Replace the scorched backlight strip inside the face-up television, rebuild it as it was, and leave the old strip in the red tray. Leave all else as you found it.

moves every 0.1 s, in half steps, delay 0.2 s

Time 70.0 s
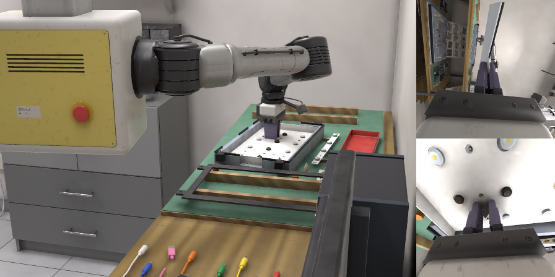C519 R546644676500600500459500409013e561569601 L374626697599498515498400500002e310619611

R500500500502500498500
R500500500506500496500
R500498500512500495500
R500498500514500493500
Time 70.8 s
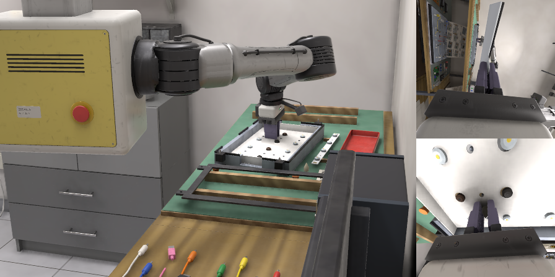C519 R546643676504599510459511409011e563568598 L374626697599498515498400500002e310619611

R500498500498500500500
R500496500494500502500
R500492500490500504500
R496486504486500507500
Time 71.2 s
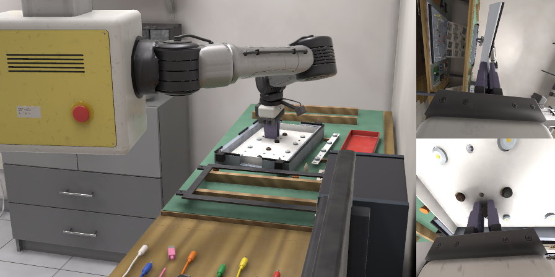C519 R546643676504599510459511409011e563568597 L374626698599498515498400500002e310619611

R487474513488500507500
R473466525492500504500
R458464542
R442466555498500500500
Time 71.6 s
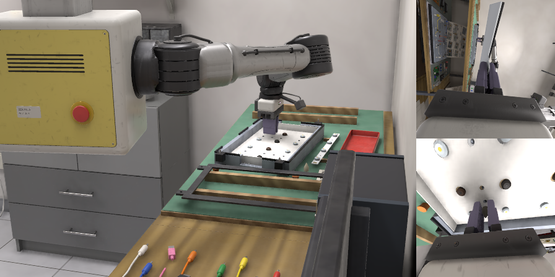C519 R545639678500600502459502409011e561568601 L374626697599498515498400500002e310619611

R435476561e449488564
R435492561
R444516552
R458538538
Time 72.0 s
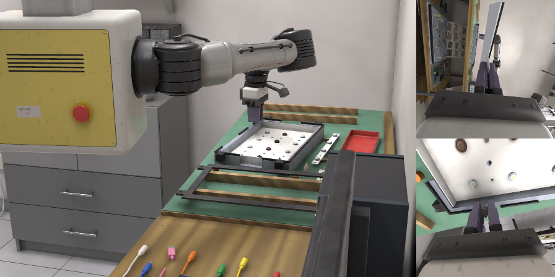C519 R532633689500600500459500409013e553565611 L374626698599498515498400500002e310619611

R477542523
R490534510
R498518504
hold
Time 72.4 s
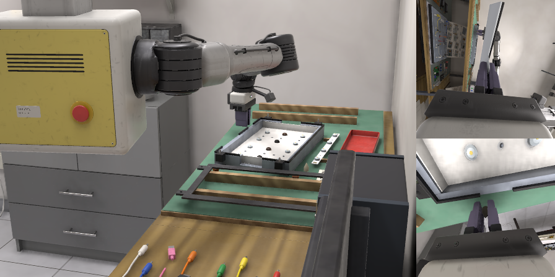C519 R524640696500600500458500409011e543570620 L374626697599498515498400500002e310619611

hold
R500500500
hold
R500504500
R500508500
R500514500
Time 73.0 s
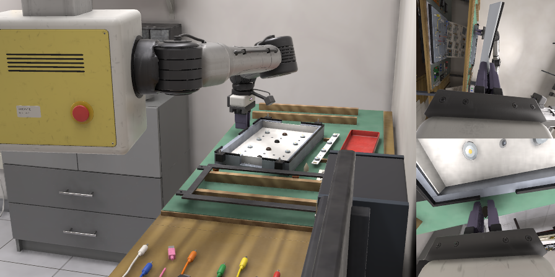C519 R524642697500600500458500409011e542571621 L374626697599498515498400500002e310619611

R502518500
R502516500
R500510502500500500515
hold
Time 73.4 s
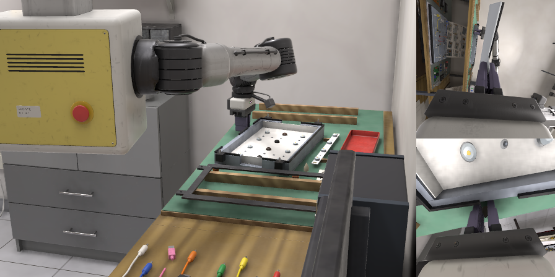C519 R524645696500600500459500409011e542573621 L374626697599498515498400500002e310619611

hold
hold
hold
hold
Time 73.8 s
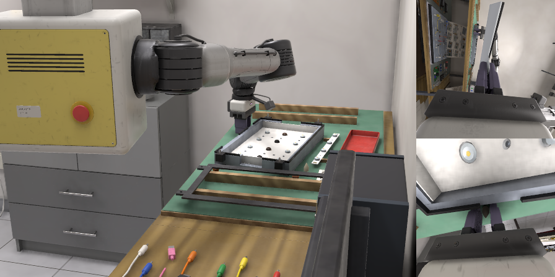C519 R524646697500600500459500409023e541573621 L374626698599498515498400500002e310619611

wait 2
R500492500
R500482500
R500466502
R504456502500500500490
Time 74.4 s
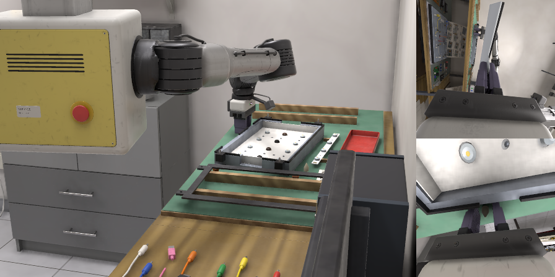C519 R524645696500600500458500409026e542573621 L374626697599498515498400500002e310619611

R518454499
R538460496e516476491
R564472495e519480483
R584488494
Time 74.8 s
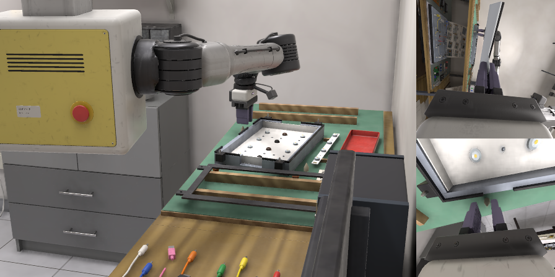C519 R527636696500600500459500409019e544569619 L374626698599498515498400500002e310619611

R596496494
R596500494
R594502494
R586506494
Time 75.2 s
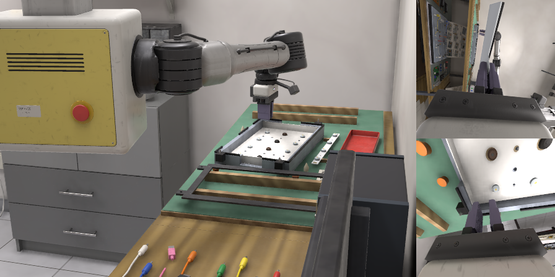C519 R545633695500600500458500409016e548567616 L374626697599498515498400500002e310619611

R562508497
R538508498
R516504499
R506502500
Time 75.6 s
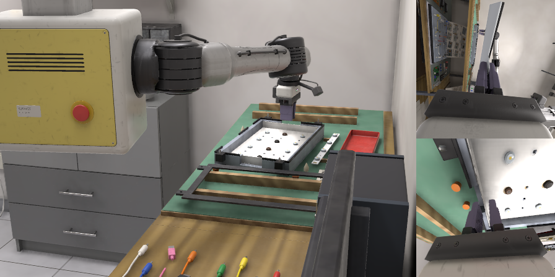C519 R561635694499600500458500409016e548570615 L374626697599498515498400500002e310619611

hold
R500500502
hold
hold
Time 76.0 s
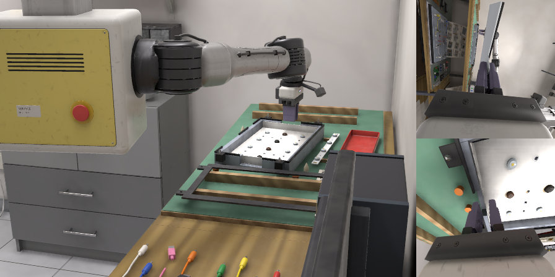C519 R563635694500600500458500409016e548571616 L374626697599498515498400500002e310619611

R500504500
R500508500
R500516500
R500524502
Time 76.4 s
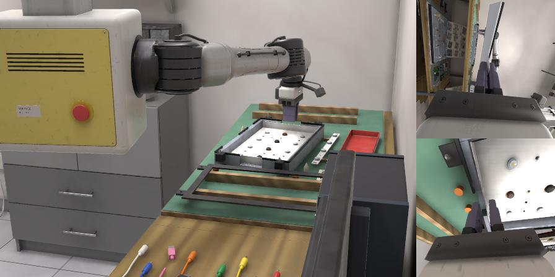C519 R563636694500600500458500409016e548571616 L374626698599498515498400500002e310619611

R500528502
R498526502500500500491
R498518502
R500512500
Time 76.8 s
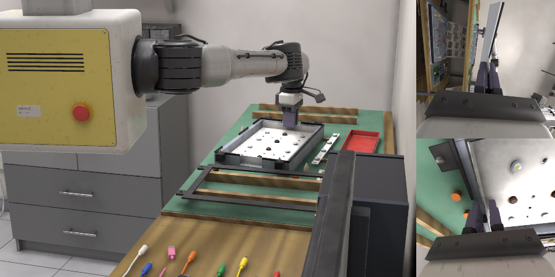C519 R563641694500600500458500409016e546574617 L374626697599498515498400500002e310619611

hold
hold
R500500502500500500495
Re498494502
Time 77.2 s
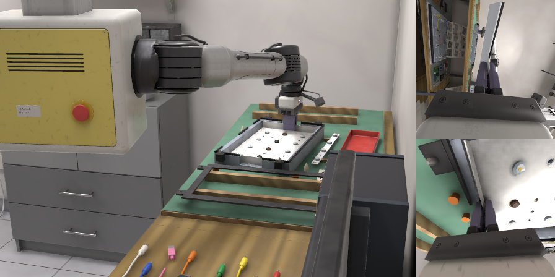C519 R562643694500600500458500409005e546576617 L374626697599498515498400500002e310619611

hold
R500496500
R500490500
R500480502
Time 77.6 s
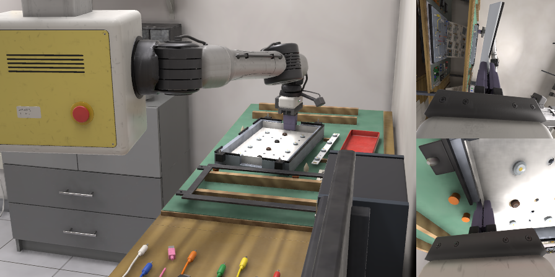C519 R563643694500600500458500409000e545575617 L374626697599498515498400500002e310619611

R500470502
R500460500
R500458500
R500466500
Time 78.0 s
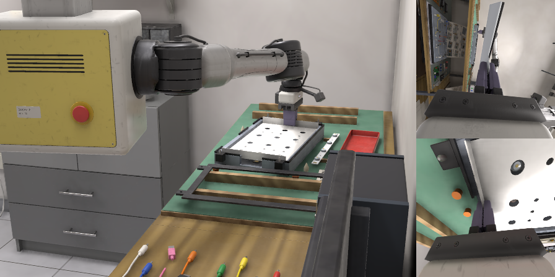C519 R562638694500600500458500409000e547573617 L374626697599498515498400500002e310619611

R500478500
hold
hold
hold
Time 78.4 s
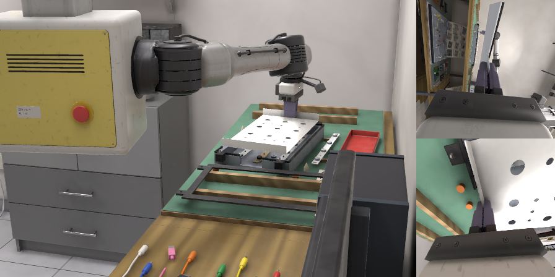C519 R563632694500600500458500409000e548569615 L374626697599498515498400500002e310619611

R498492490
R495484476
R492482450e550472448
R487484426
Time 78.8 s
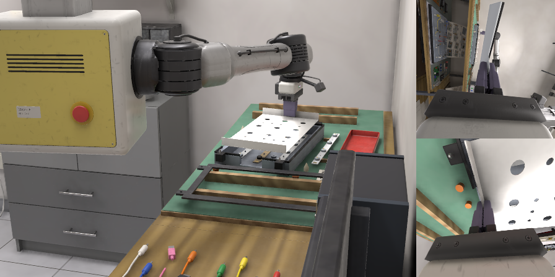C519 R562631693500600500458500409000e550569614 L374626698599498515498400500002e310619611

R482488409
R480494401
R478496399
R478498399
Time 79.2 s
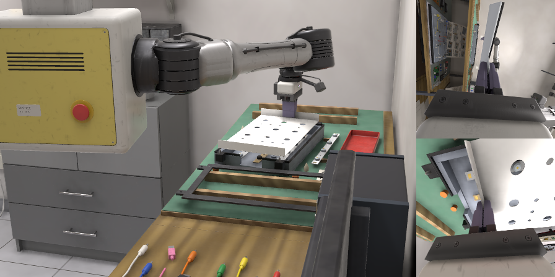C519 R559628677500600501458501409000e562563599 L374626698599498515498400500002e310619611

R480498399e538492410
R480498397
R480500397
R480502399
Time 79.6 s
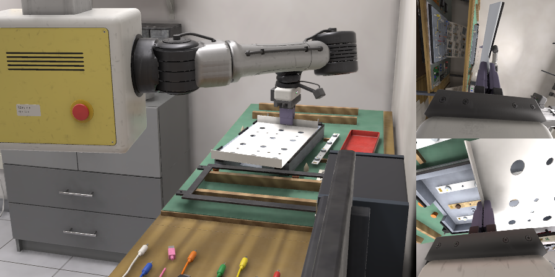C519 R555627655500600501458501409000e572562580 L374626697599498515498400500002e310619611

R480502399
R480504397
R480504397
R480504399
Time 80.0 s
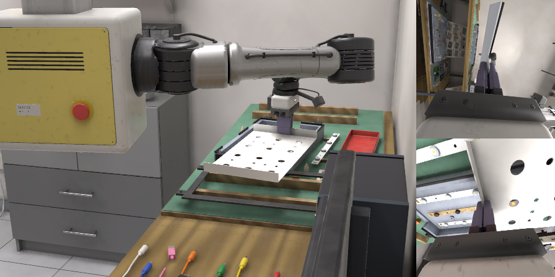C519 R550627633500600501458501409000e577563560 L374626697599498515498400500002e311619611

R480504401e494508406
R480508401e488512404
R482514407e484512411
R485520419
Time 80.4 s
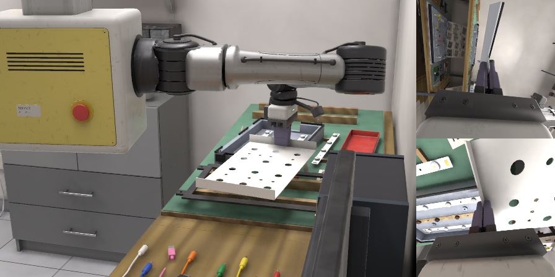C519 R546628611500600501458501409000e577564540 L374626698599498515498400500002e310619611

R488522442
R492520464
R497512484
hold
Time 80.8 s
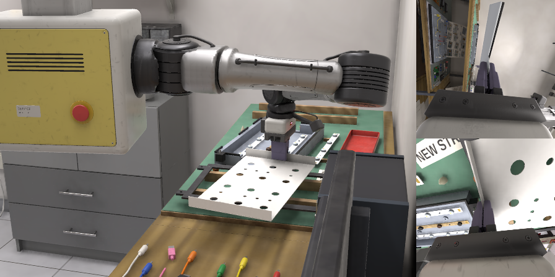C519 R543633595500600500458500409000e574565523 L374626697599498515498400500002e310619611

hold
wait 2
R500504502
R500510502
R500516500
